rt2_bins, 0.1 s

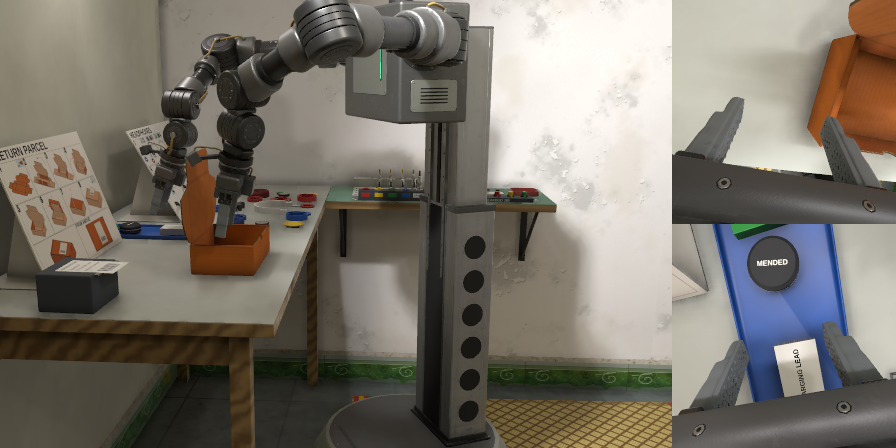R 632 -299 77, 31 -14 -94, -40 -92 0, 68. L 548 216 131, 15 -18 -97, -39 -92 11, 70. Base. Camera 816 1665 459, -33 -92 -22, -94 33 0

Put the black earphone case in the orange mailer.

0 138 123 126 128 128 128 97 128 128 128 128 128 128 92 128 128 128
